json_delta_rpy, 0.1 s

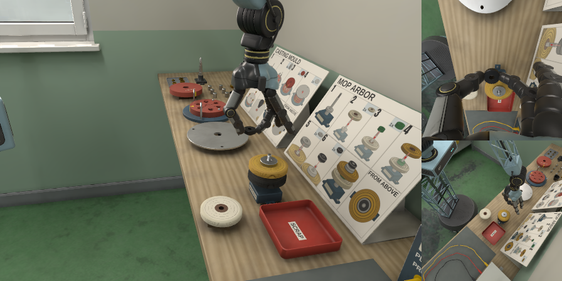R 712 -91 1018, 0 0 -100, 88 -47 0, 29, tips 0 -27 176, 30 95 177, 0 25 178, -30 106 172. Base. Camera 137 -635 1372, 56 69 -45, 78 -62 2

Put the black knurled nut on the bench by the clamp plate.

{"arm": {"position": {"x": 0.4, "y": 4.4, "z": -0.1}, "rotation": {"roll": 0.3, "pitch": -0.1, "yaw": -11.1}, "grip": 0.09}}
